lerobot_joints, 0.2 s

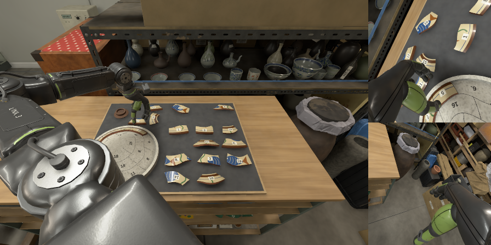R joints 47 93 -5 129 96 -92 39, 330 -350 365, 0 0 -100, 100 0 0, 96, tips 15 -12 123, 21 106 124, 4 106 125, -13 107 122, -28 104 102. L joints 88 104 -101 99 86 -65 14, 287 561 95, -39 -14 -91, -87 -27 41, 53, tips 15 -13 124, 24 -81 125, 7 -80 125, -10 -40 66, -21 -39 60. Torso joints 422. Base. Head 46 46. Camera 74 61 592, 49 50 -72, 71 -70 0
{"right_j1.pos": 46.8, "right_j2.pos": 93.3, "right_j3.pos": -5.2, "right_j4.pos": 129.1, "right_j5.pos": 95.5, "right_j6.pos": -91.5, "right_j7.pos": 38.8, "right_grip.pos": 100, "right_thumb_x.pos": 15.0, "right_thumb_y.pos": -12.1, "right_thumb_z.pos": 123.1, "right_index_x.pos": 21.1, "right_index_y.pos": 105.7, "right_index_z.pos": 124.2, "right_middle_x.pos": 4.0, "right_middle_y.pos": 106.3, "right_middle_z.pos": 125.3, "right_ring_x.pos": -12.5, "right_ring_y.pos": 106.7, "right_ring_z.pos": 121.6, "right_little_x.pos": -28.1, "right_little_y.pos": 104.4, "right_little_z.pos": 102.2, "left_j1.pos": 88.4, "left_j2.pos": 103.5, "left_j3.pos": -100.6, "left_j4.pos": 99.4, "left_j5.pos": 86.2, "left_j6.pos": -65.5, "left_j7.pos": 14.4, "left_grip.pos": 55, "left_thumb_x.pos": 15.3, "left_thumb_y.pos": -12.9, "left_thumb_z.pos": 124.4, "left_index_x.pos": 23.6, "left_index_y.pos": -80.7, "left_index_z.pos": 125.1, "left_middle_x.pos": 6.5, "left_middle_y.pos": -80.4, "left_middle_z.pos": 125.1, "left_ring_x.pos": -10.2, "left_ring_y.pos": -40.2, "left_ring_z.pos": 65.8, "left_little_x.pos": -21.2, "left_little_y.pos": -39.3, "left_little_z.pos": 59.8, "t1.pos": 421.7, "forward.pos": 0.0, "left.pos": 0.0, "turn_left.pos": 0.0, "pan.pos": 45.6, "tilt.pos": 45.8}

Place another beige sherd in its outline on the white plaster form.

{"right_j1.pos": 47.1, "right_j2.pos": 94.0, "right_j3.pos": -7.0, "right_j4.pos": 128.1, "right_j5.pos": 95.4, "right_j6.pos": -90.1, "right_j7.pos": 37.7, "right_grip.pos": 100, "right_thumb_x.pos": 14.9, "right_thumb_y.pos": -12.0, "right_thumb_z.pos": 123.1, "right_index_x.pos": 21.1, "right_index_y.pos": 105.6, "right_index_z.pos": 124.2, "right_middle_x.pos": 3.9, "right_middle_y.pos": 106.3, "right_middle_z.pos": 125.3, "right_ring_x.pos": -12.6, "right_ring_y.pos": 106.7, "right_ring_z.pos": 121.6, "right_little_x.pos": -28.2, "right_little_y.pos": 104.3, "right_little_z.pos": 102.2, "left_j1.pos": 88.4, "left_j2.pos": 103.0, "left_j3.pos": -100.4, "left_j4.pos": 99.8, "left_j5.pos": 85.6, "left_j6.pos": -66.0, "left_j7.pos": 15.5, "left_grip.pos": 55, "left_thumb_x.pos": 15.4, "left_thumb_y.pos": -13.0, "left_thumb_z.pos": 124.4, "left_index_x.pos": 23.7, "left_index_y.pos": -80.5, "left_index_z.pos": 125.1, "left_middle_x.pos": 6.5, "left_middle_y.pos": -80.8, "left_middle_z.pos": 125.3, "left_ring_x.pos": -10.3, "left_ring_y.pos": -40.1, "left_ring_z.pos": 65.8, "left_little_x.pos": -21.6, "left_little_y.pos": -39.3, "left_little_z.pos": 59.1, "t1.pos": 421.7, "forward.pos": 18.8, "left.pos": -19.3, "turn_left.pos": 0.1, "pan.pos": 45.4, "tilt.pos": 45.8}
